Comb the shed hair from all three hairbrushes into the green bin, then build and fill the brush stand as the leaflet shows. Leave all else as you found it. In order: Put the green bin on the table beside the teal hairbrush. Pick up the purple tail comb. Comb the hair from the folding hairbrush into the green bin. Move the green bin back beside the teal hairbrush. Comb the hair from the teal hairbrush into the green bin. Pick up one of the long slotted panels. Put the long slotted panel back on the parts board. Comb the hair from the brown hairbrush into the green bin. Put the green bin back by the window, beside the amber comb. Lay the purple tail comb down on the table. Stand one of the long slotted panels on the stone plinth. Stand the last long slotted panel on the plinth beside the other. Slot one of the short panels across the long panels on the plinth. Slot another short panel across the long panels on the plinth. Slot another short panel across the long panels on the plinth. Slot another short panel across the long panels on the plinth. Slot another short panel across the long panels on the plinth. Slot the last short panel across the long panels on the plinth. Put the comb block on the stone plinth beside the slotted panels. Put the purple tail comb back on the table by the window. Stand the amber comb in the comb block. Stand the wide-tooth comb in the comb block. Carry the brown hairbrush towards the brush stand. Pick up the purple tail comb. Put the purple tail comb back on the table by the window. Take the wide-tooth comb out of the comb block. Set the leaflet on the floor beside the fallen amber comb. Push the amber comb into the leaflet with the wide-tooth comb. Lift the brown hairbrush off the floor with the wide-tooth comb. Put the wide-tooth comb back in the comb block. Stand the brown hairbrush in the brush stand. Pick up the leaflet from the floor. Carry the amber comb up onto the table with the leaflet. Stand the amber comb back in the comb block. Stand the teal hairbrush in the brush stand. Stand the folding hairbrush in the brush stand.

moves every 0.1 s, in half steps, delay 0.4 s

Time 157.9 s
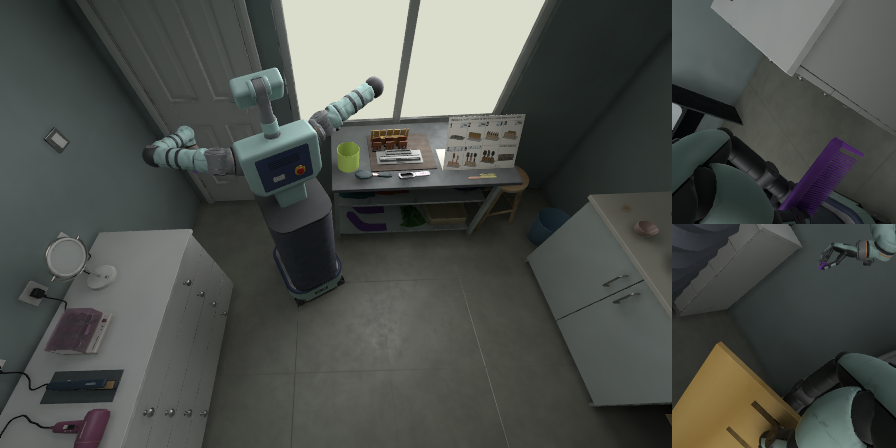C555 R462768586491599510403494475000t512534604i517546606m501545605e536677565 L305769532518597517491484598000t513469604i518459605m503458605e298697481

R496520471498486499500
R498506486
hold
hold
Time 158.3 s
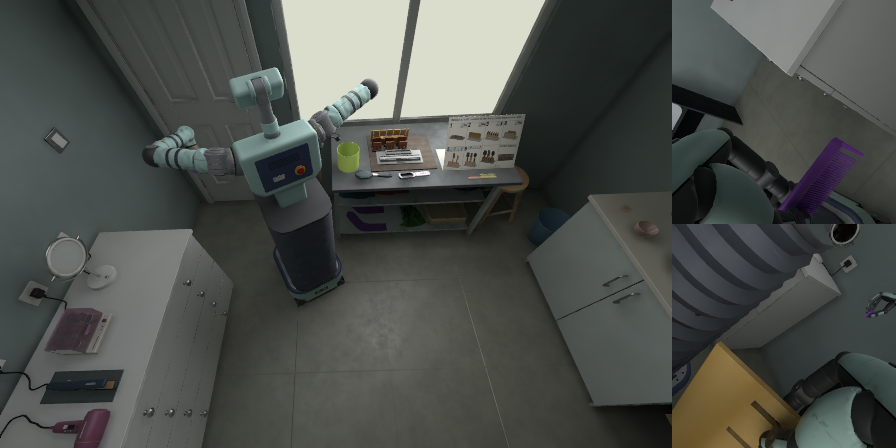C555 R460780571489599505413493451000t512534604i517546606m501545605e531684572 L305769532518597517491484598000t513469604i518459605m503458605e298697481

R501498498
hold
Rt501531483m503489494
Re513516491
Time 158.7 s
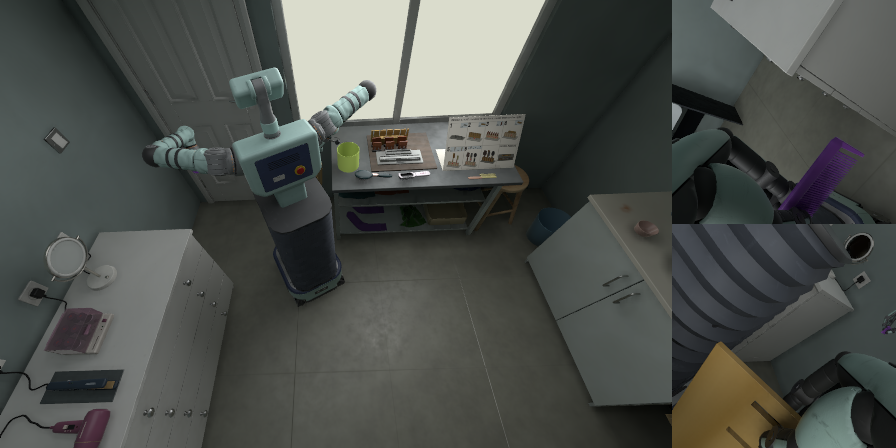C555 R460783568489599503416493446000t512534604i517546606m501545605e530686574 L305769532518597517491484598000t513469604i518459605m503458605e298696481

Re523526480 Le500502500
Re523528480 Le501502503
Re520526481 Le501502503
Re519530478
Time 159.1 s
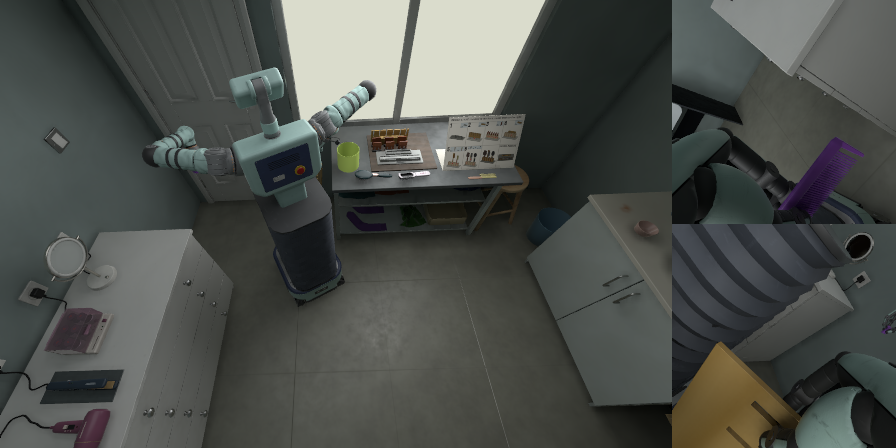C555 R460783568490599503416493446000t512534604i517546606m501545605e530686574 L305769532518597517491484598000t513469604i518459605m503458605e298697481

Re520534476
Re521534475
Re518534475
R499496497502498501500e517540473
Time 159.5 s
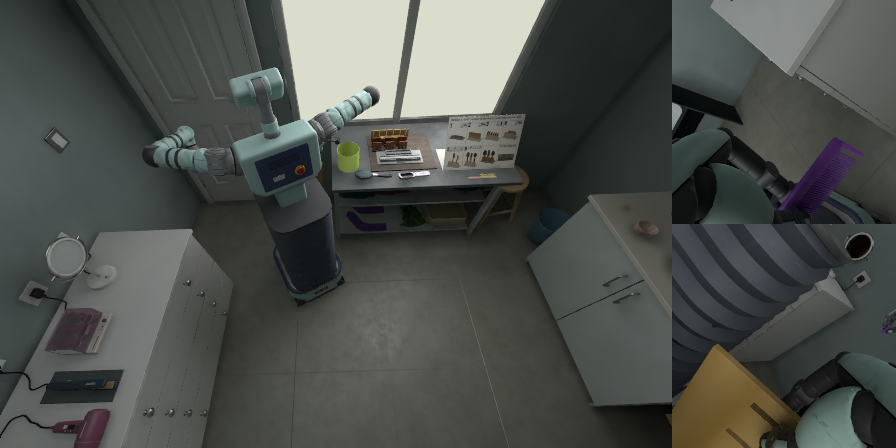C555 R460783568490599503416493446000t512534604i517545605m502545605e534692569 L305769532518597517491484598000t513469604i518459605m503458605e298697481

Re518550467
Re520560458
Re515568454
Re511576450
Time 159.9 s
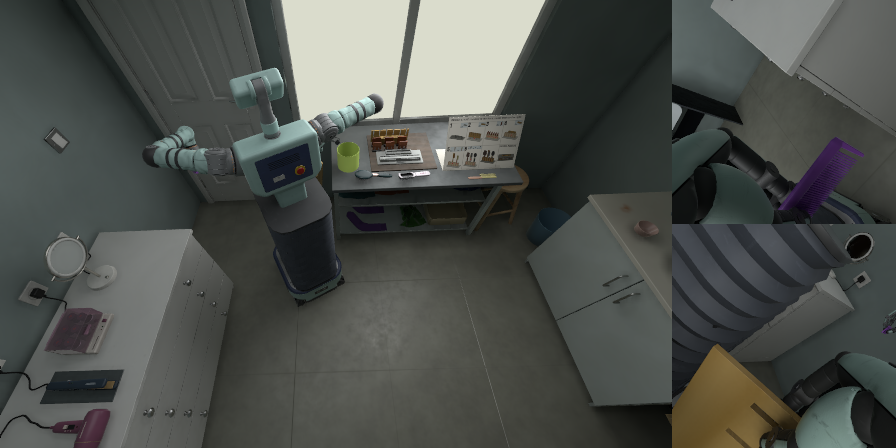C555 R460783568490599503416493446000t512534604i517545605m502545605e539699564 L305769532518597517491484598000t513469604i518459605m503458605e298697481

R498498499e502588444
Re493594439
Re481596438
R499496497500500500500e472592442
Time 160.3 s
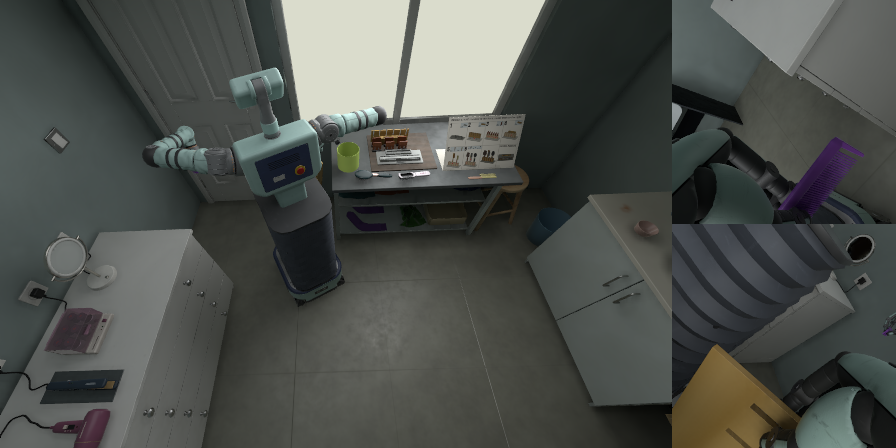C555 R460783568489599503417493445000t512534604i517545605m502545605e543711555 L305769532518597517491484598000t513469604i518459605m503458605e298697481

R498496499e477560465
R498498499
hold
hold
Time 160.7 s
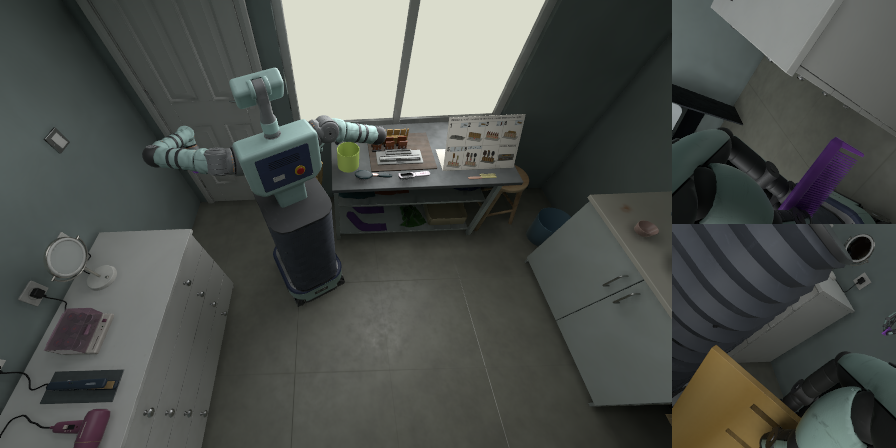C555 R460783568489599504416493446000t511534604i517545605m502545605e542731541 L305769532518597517491484598000t513469604i518459605m503458605e298697481

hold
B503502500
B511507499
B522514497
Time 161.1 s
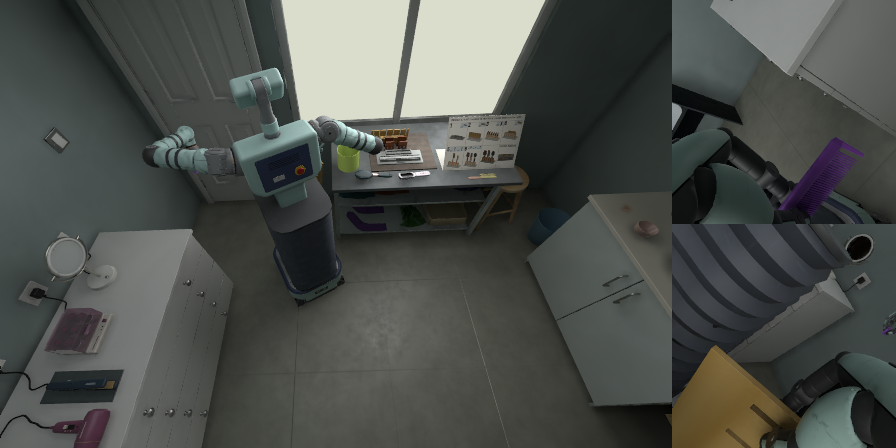C555 R460783568489599503416493446000t511534604i517545605m502545605e539738537 L305769532518597517491484598000t513469604i518459605m503458605e298697481

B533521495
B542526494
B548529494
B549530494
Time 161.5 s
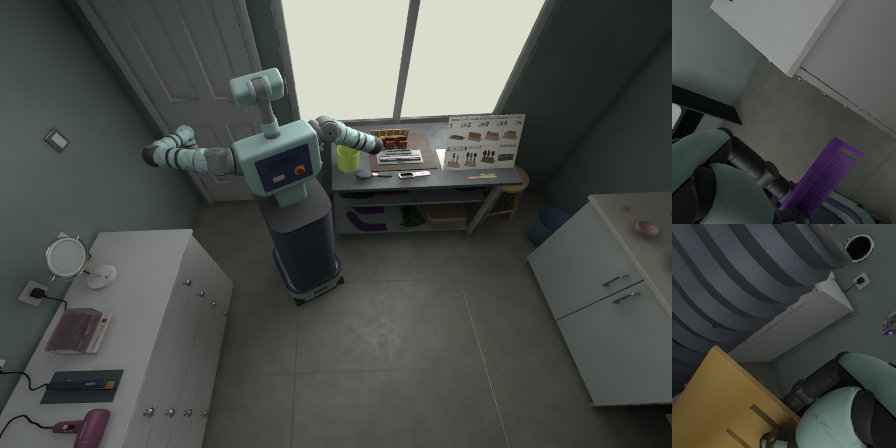C555 R459783568489599504416493446000t511534604i517545605m502545605e537738538 L304768533518597517492484598000t513469604i518459605m503458605e296697482

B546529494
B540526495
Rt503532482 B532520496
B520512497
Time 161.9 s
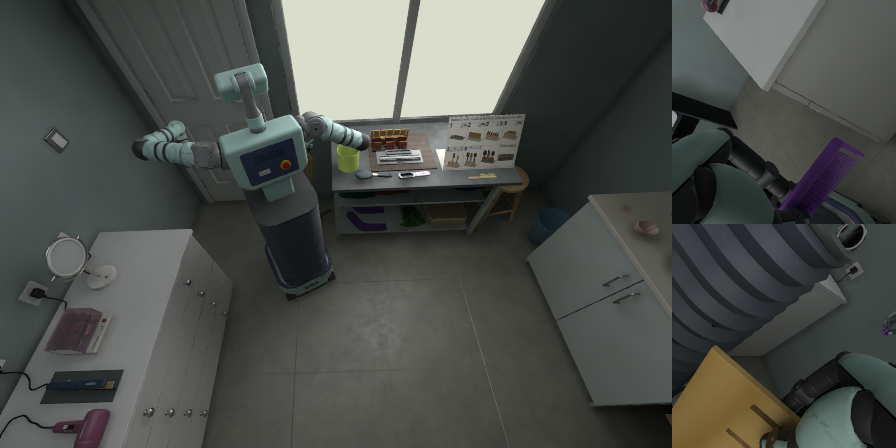C555 R442783579489599504415493447000t511534604i517545605m502545605e520738547 L287769546519597517493484599000t513469604i518459605m503458605e278697495

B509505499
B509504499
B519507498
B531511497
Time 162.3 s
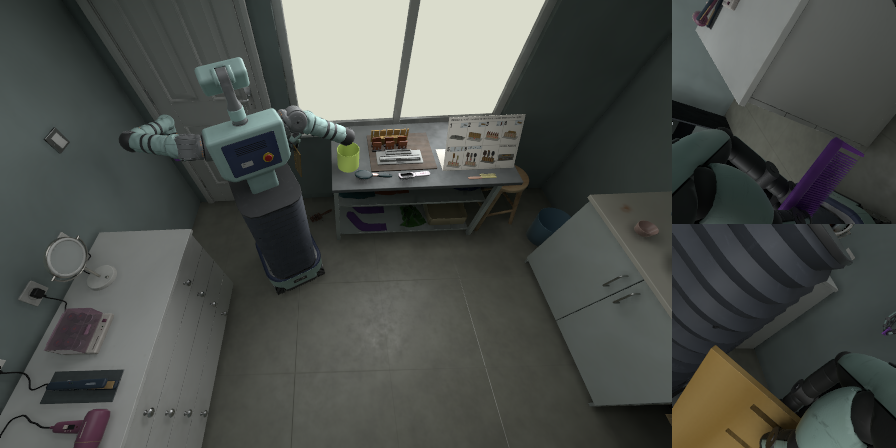C555 R424783590490599504415493448000t511534604i517545605m502545605e504738555 L269770559519597516495485599000t513469604i518459605m503458605e260697508

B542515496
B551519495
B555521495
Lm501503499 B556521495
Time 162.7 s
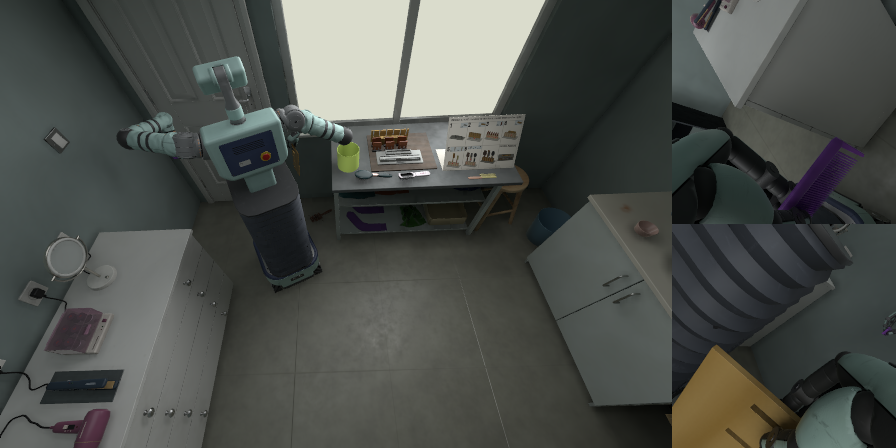C555 R422783592489599505414493449000t511534604i517545605m502545605e499738559 L267768562518597517495484599000t513469604i518459605m503458605e255697513

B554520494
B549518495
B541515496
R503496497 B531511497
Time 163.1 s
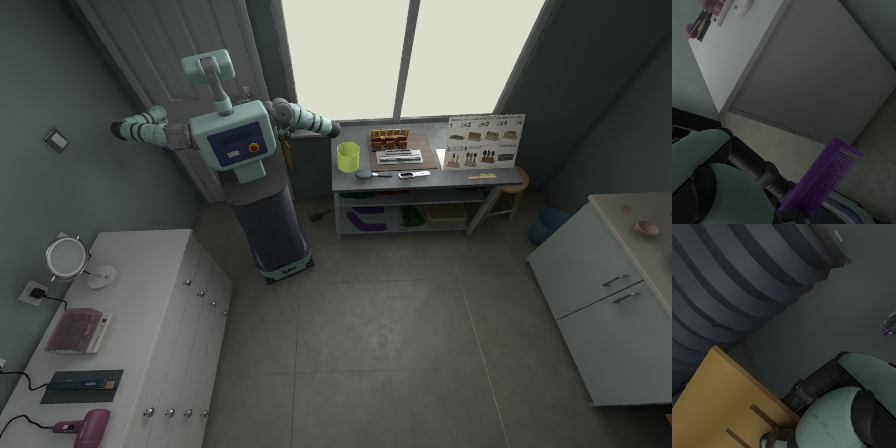C555 R405784609490599504414493450000t511534604i517545605m502545605e483738574 L249770582519597516497485599000t513469604i518459605m503458605e240697531

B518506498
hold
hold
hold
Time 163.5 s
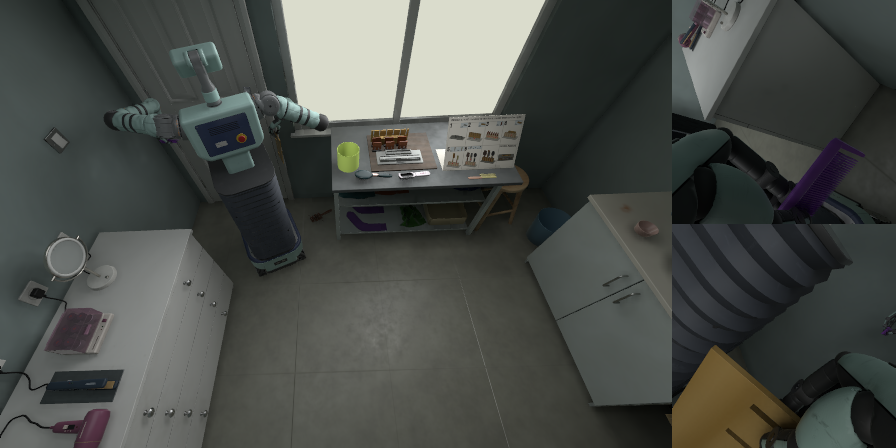C555 R391783625490599504413493451000t511534604i517545605m502545605e468738588 L234770600520597515498485599000t513469604i518459605m504457606e224697549

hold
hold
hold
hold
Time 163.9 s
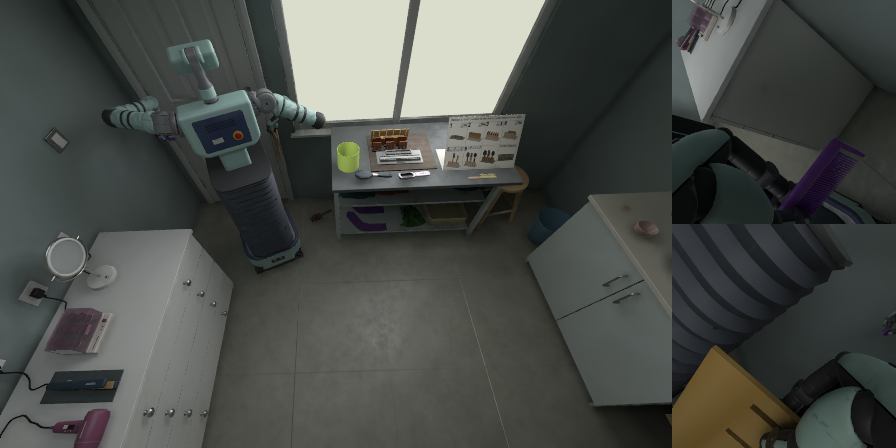C555 R388783628489599504413493452000t511534604i517545605m502545605e465738591 L232769603519597516499484599000t513469604i518459605m504457606e220696552

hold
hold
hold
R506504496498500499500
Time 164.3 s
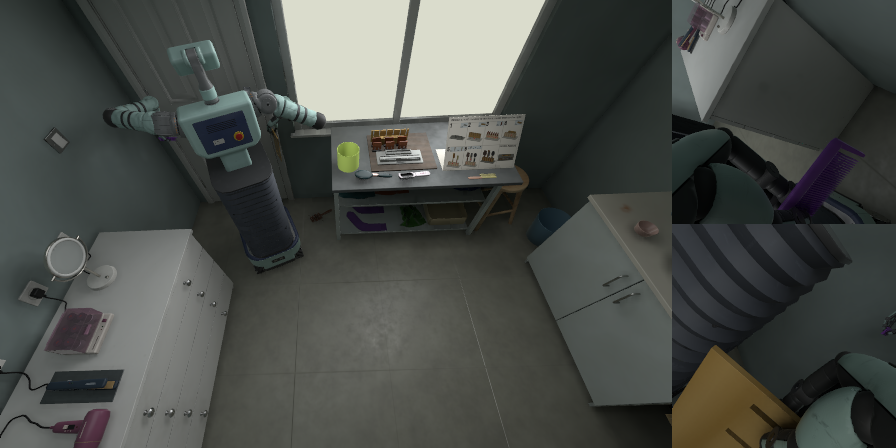C555 R388783628490599504413493452000t511534604i517545605m502545605e465738592 L231770604520597515498485599000t513469604i518459605m504457606e221697553

R513514490496498499500
R522528481493496497500
R532538472491494495500
R539548466490494494500
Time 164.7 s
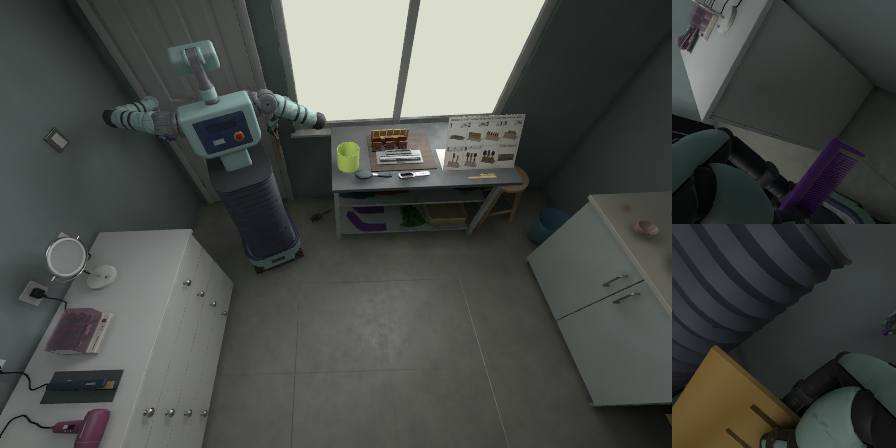C555 R388783628489599504413493452000t511534604i517545605m502545605e465738591 L232769603519597516498484599000t513469604i518459605m504457606e220697553

R542554463488492493500
R545556462488492493500
R544554464487492495500e498510478 Lt502488496m500505498
R541550467487492495500
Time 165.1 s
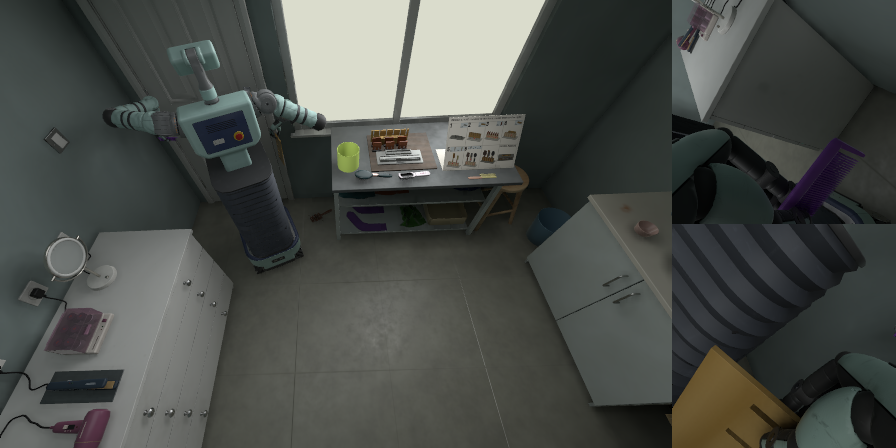C555 R393790624492600499414492450000t511534604i517545605m502545605e466738588 L232769604519597516498484599000t513469604i518459605m504457606e220697553

R535544471490494494500
R525530480493496495500
R517518485497498497500
R509508493499498497500
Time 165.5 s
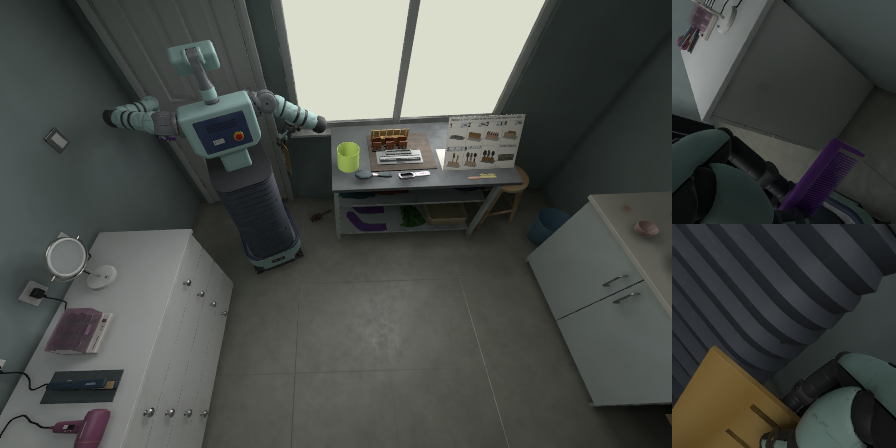C555 R403802616496599489417490446000t511534604i517545605m502545605e466739583 L232769603519597516498484599000t513469604i518459605m504457606e220697553

R503500497
hold
hold
hold
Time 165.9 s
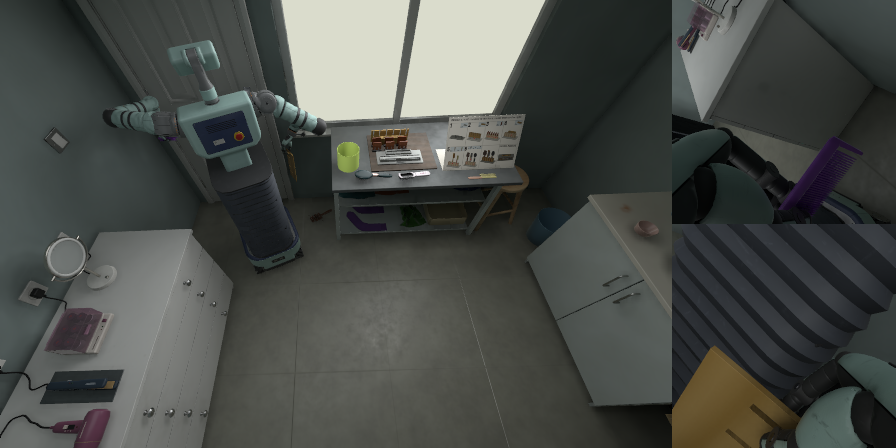C555 R408810611499599483418490444000t511534604i517545605m502545605e466740581 L232769604519597516498484599000t513469604i518459605m504458606e220697553

hold
R500498500
hold
hold
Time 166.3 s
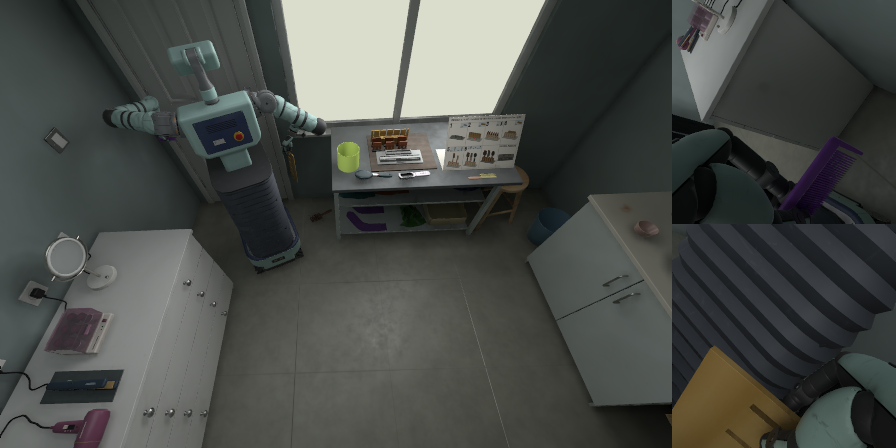C555 R409811611500599483418490443000t511534604i517545605m502545605e466740581 L232769604519597516498484599000t513469604i518459605m504458606e220697553

hold
R500498500 L501500498
R501506498e503500508 L501506498e499512502
R501514498e508504514 L501516498e497524501
R501522498e507512516 L501524498e496534500
R501530498e507518516 L500530500e494542500
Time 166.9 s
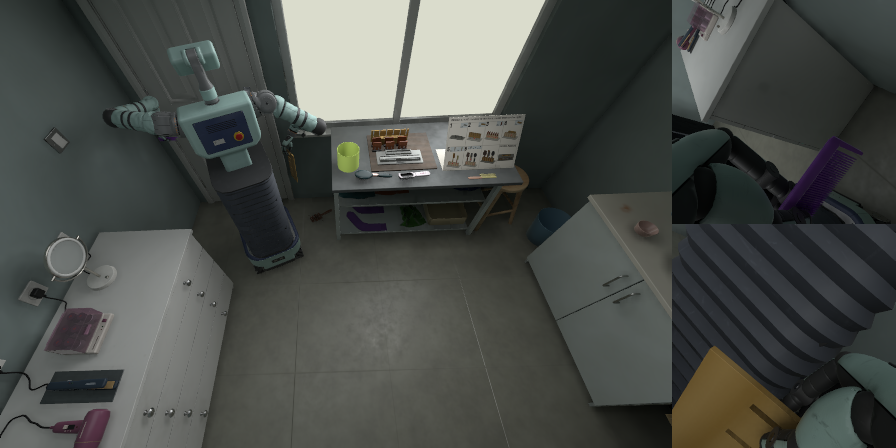C555 R409811611500599483418490443000t511534604i517545605m502545605e466741582 L232769604519597516498484599000t513469604i518459605m504458606e220697553

R501538498498500499500e506524517 L500538500e493546502
R501546498e502532516 L499546497498500499500e492552503
R501548498e501534513 L499550497e492554503
R501544498e502532511 L501546498e493550502
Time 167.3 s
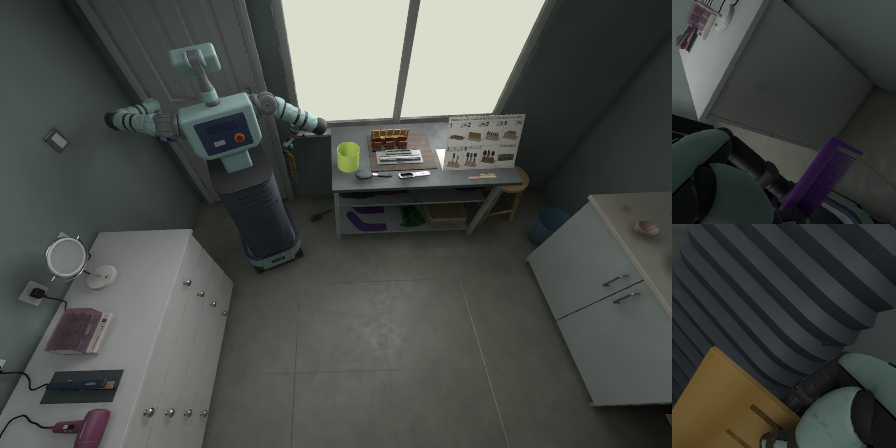C555 R409814611500598483418490443000t511534604i517545605m502545605e467742584 L232773603519597515499485599000t513469604i518459605m504458606e220702553

R501536498t504532481m503488493e502528511 L501536498e491542501
R501534498e502528511 L501534498e491540501
R501538498e502530511 L501538498e492542503
R501536498t503532481m504487492e502530511 L501538498e492542503
